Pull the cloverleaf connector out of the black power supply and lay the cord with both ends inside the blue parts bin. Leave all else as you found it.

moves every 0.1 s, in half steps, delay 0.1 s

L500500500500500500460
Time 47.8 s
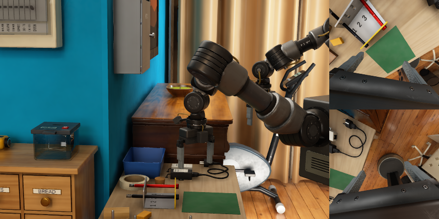C511 R599601711500600500583500555110e664507702 L528621628500600500583500555110e532529569

L500498500511510502460
L501496497529524508460
L502494499542536514460
L504498507545540514470e508604389
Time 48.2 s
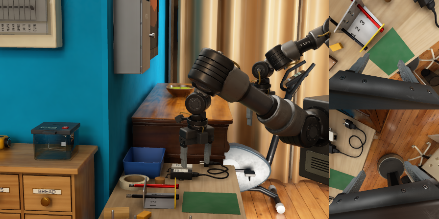C511 R599602711500600500583500555110e664507702 L528620627496599516590496543066e533540555

L505500516542540514500e522580411
L508502531542544514500e527568424
L510502541543548516500e528560435
L512508556543554516500
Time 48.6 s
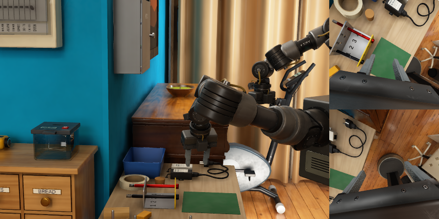C511 R599602711500600500583500555110e664507702 L529620633497589545599497513050e537555540

L512514568541558517500
L514522586536560520500
L513526599530560521500
L514530609522564524500
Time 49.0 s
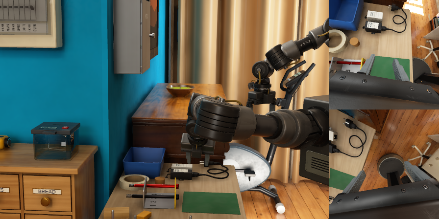C511 R599601711500600500583500555110e664507702 L532624648509576564596511474050e532567542

L512530613517564527500
L509532612508562531500
L506530607497562533500e430630677
L504526597485560536500e444578692
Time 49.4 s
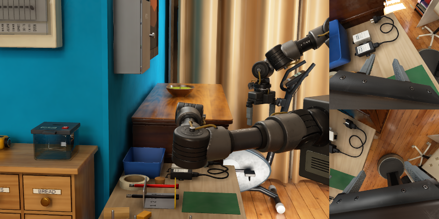C511 R598601711500600500583500555110e664507702 L534631670523575562572530437050e516592567

L502522586477558538500e459512687
L499516567474552538500e473458659
L497510552471548537500e486420634
L491506539469544536500e496388618
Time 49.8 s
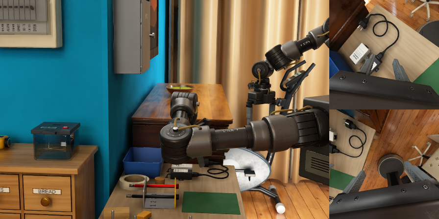C511 R599602711500600500583500555110e664508702 L534634684523589540536530412050e510588600

L488502534464544537500e511374623
L485502526459542536500e530366626
L484500520456542535500e549374634
L484496512463534531500e553398611
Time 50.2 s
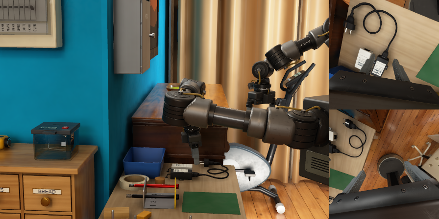C511 R599602711500600500583500555110e664508702 L531635690508599510502510401050e515564624

L490494506477520519500e536440565
L494498499
hold
hold
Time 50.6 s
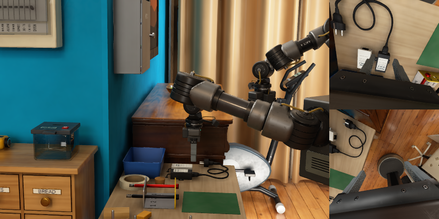C511 R599601711500600500583500555110e664508702 L530634691500600500493500400050e520556633

L512534497e497506499
L522566498503500501500e498512504
L521580496e500512507
L510568496
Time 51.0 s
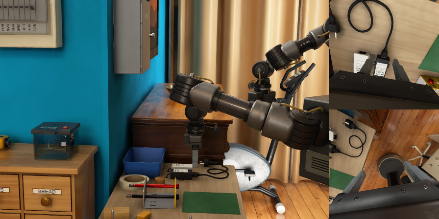C511 R599602711500600500583500555110e664507702 L533644690500600500493500400050e520558633

L502552499
L500540500
L500520500
L502508499
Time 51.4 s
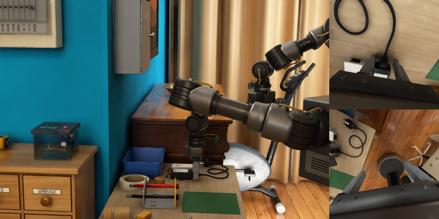C511 R599601711500600500583500555110e664508702 L533653690500600501493501400050e519562634

hold
hold
L500498500500500500460
L500498500500500500460
L500500500500500500460
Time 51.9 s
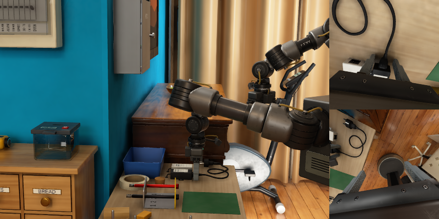C511 R599602711500600500583500555110e664508702 L533653690500600501493501400037e519562634

L500500500500500500464
hold
hold
L506500498
L519500497498500501500
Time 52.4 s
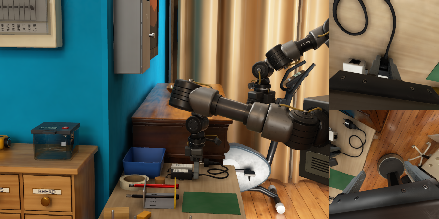C511 R599602711500600500583500555110e664508702 L533653690500600501493501400022e519562634

L531498497
L545498496
L545496496
L525498498
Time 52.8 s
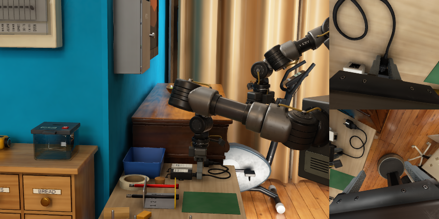C511 R599602711500600500583500555110e664508702 L539652690499600500493500400022e520562636

L506500501499500498500
hold
hold
L502498499
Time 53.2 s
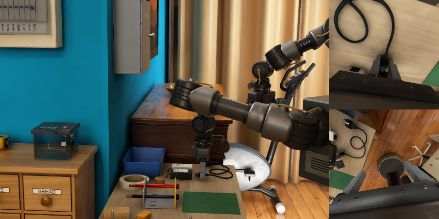C511 R598602711500600500583500555110e664508702 L539653690500600500493500400022e520562637

L502484499500498500500e503482498
L500444500500492500500e511446491
L498404501500486500500e518418484
L500380500500482500500e527402478
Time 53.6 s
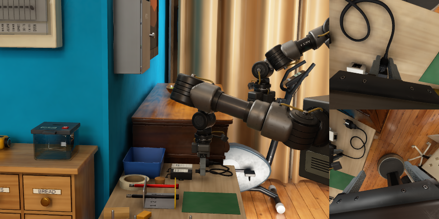C511 R598602711500600500583500555110e664507702 L539643690500600500498500400022e522553635

L502378499500480500500e528410477
L497378499500480500500e535408473
L490380499503474498500e535418469
L481382500510460496500e526430455
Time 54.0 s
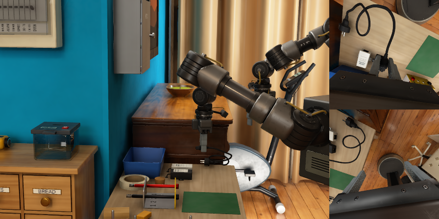C511 R599602711500600500583500555110e664508702 L538619690500600501513501401022e528535630

L475382502515448493500e521438444
L468382501519440493500e518450442
L465384501519440493500e518456446
L462386500519440493500e523454450
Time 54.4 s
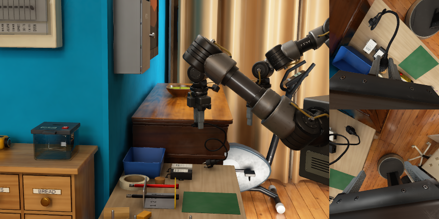C511 R599602711500600500583500555110e664508702 L533596690502599513549510413022e532525618

L458386501520440494500e526456455
L451390498521444499500e524466459
L444394490522448501500e519474462
L435396484521450503500e519474462
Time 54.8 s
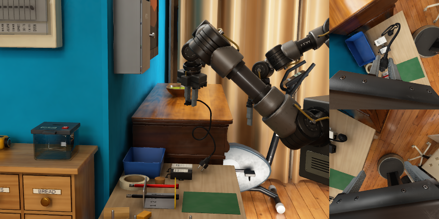C511 R599602711500600500583500555110e664508702 L523574689497596527578519441022e537517610

L432404482520452506500e525470465
L426418483520452509500e527472471
L427436485518452510500e519480481
L436462488511458507500e511490498
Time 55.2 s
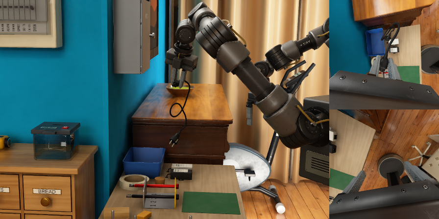C511 R599601711500600500583500555110e664507702 L509557686482592536592529472022e541512605

L445486492504464507500
L450504496500466507500
L453510497499468506500
L454514498499468506500
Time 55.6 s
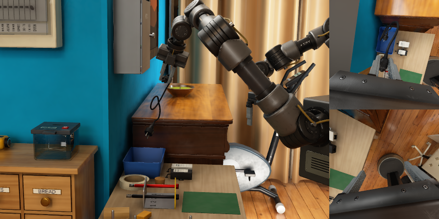C511 R599602711500600500583500555110e664507702 L499557684471590532594532495022e542512608

L457512496499472506500
L475508497500484504500
L492502498501494502500
hold
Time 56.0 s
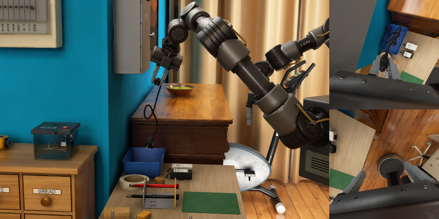C511 R598602711500600500583500555110e664507702 L493559684465590527594535507022e541513611

hold
hold
hold
hold
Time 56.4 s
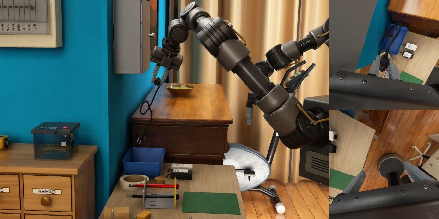C511 R599602711500600500583500555110e664507702 L493558684465590527594535507022e541513611

hold
hold
hold
hold
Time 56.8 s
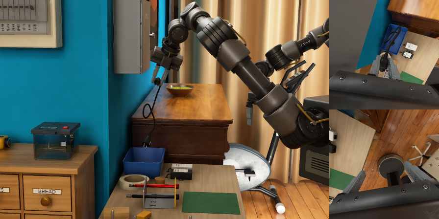C511 R599601711500600500583500555110e664507702 L493558684465590527594535507022e541513611

hold
hold
hold
hold
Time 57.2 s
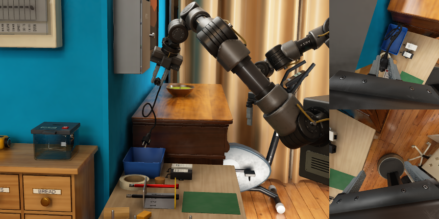C511 R599601711500600500583500555110e664507702 L493558684465590527594535507022e541513611

hold
hold
hold
hold
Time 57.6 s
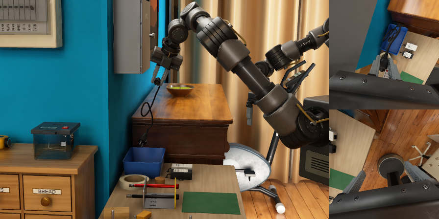C511 R599602711500600500583500555110e664507702 L493558684465590527594535507022e541513611

hold
hold
hold
hold
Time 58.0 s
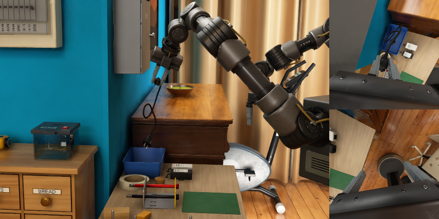C511 R599601711500600500583500555110e664507702 L493558684465590527594535507022e541513611

hold
hold
hold
hold
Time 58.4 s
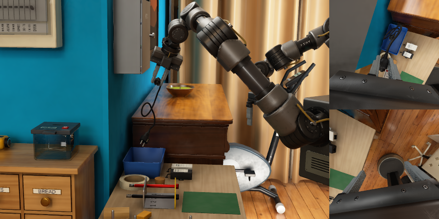C511 R599601711500600500583500555110e664507702 L493558684465590527594535507022e541513611

hold
hold
hold
hold
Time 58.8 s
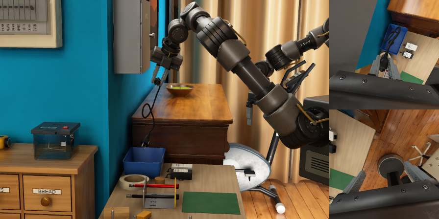C511 R599601711500600500583500555110e664507702 L493558684465590527594535507022e541513611

hold
hold
hold
hold
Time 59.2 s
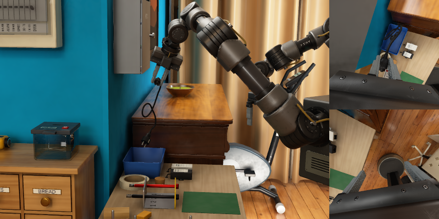C511 R599601711500600500583500555110e664507702 L493558684465590527594535507022e541513611

hold
hold
hold
hold
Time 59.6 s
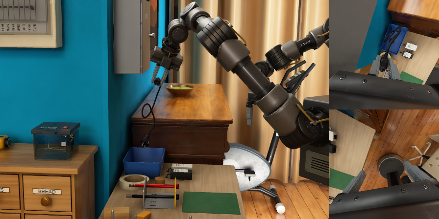C511 R599601711500600500583500555110e664507702 L493558684465590527594535507022e541513611

hold
hold
hold
hold
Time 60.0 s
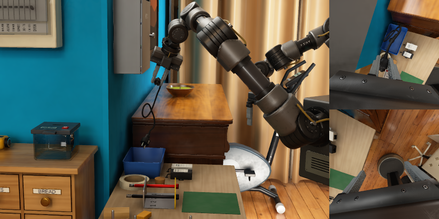C511 R599601711500600500583500555110e664507702 L493558684465590527594535507022e541513611

hold
hold
hold
hold
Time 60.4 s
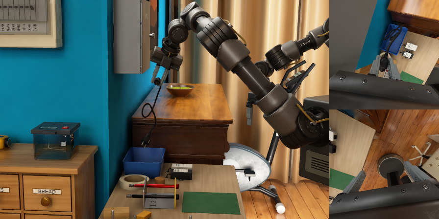C511 R599601711500600500583500555110e664507702 L493558684465590527594535507022e541513611

hold
hold
hold
hold
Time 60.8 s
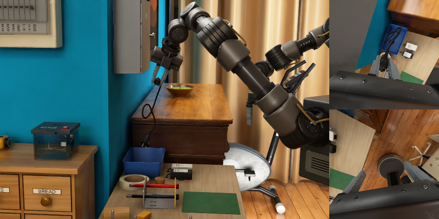C511 R599601711500600500583500555110e664507702 L493558684465590527594535507022e541513611

hold
hold
hold
hold
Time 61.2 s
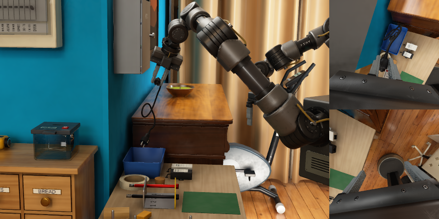C511 R599601711500600500583500555110e664507702 L493558684465590527594535507022e541513611

hold
hold
hold
hold
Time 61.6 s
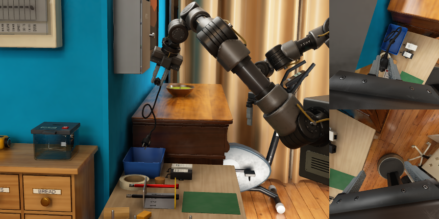C511 R599601711500600500583500555110e664507702 L493558684465590527594535507022e541513611

hold
hold
hold
hold
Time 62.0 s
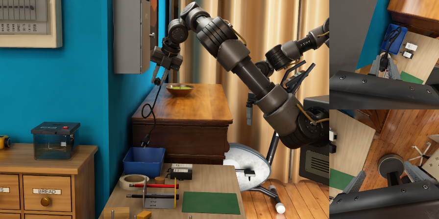C511 R599601711500600500583500555110e664507702 L493558684465590527594535507022e541513611

hold
hold
hold
hold
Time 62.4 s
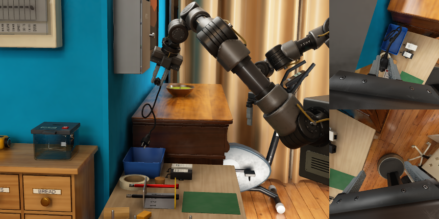C511 R599601711500600500583500555110e664507702 L493558684465590527594535507022e541513611

hold
hold
hold
hold
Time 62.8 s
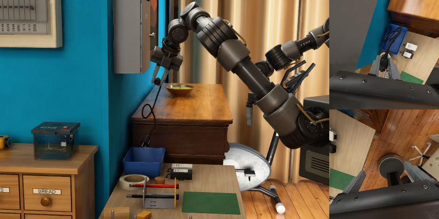C511 R599601711500600500583500555110e664507702 L493558684465590527594535507022e541513611

hold
hold
hold
hold
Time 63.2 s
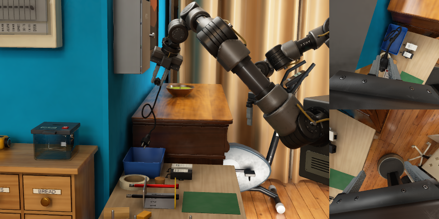C511 R599601711500600500583500555110e664507702 L493558684465590527594535507022e541513611

hold
hold
hold
hold
hold
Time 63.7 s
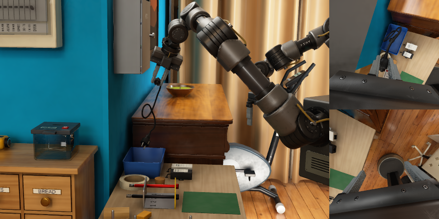C511 R599601711500600500583500555110e664507702 L493558684465590527594535507022e541513611

hold
hold
hold
hold
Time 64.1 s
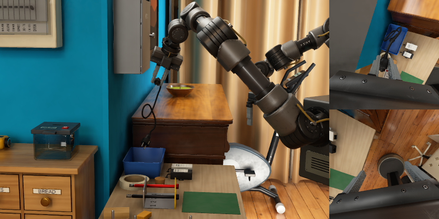C511 R599601711500600500583500555110e664507702 L493558684465590527594535507022e541513611

hold
L488526503496496517500
L475552506493492530500
L469570508491492534500e485516507
L473570505489496531500
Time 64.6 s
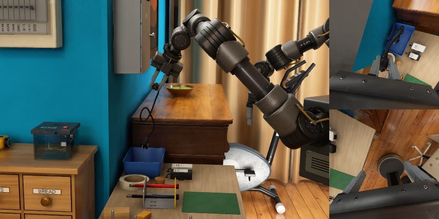C511 R599601711500600500583500555110e664508702 L489567685451584522587549509022e539515611

L477574505488500522500
L479578508486504509500
L478588514487506491500
L478598518487506480500
